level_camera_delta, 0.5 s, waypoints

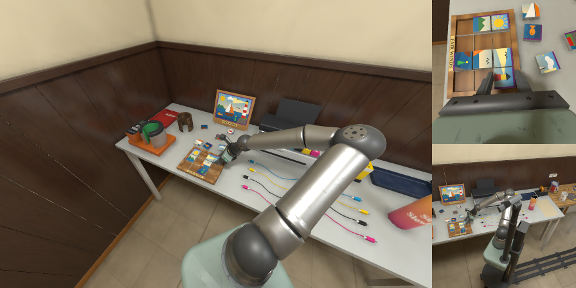R 16 641 519, -52 81 25, 44 0 90, 47. Base. Head -21 45. Camera 678, 0 71 70, 100 0 0

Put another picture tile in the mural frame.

R500505500500500500491 B500500500
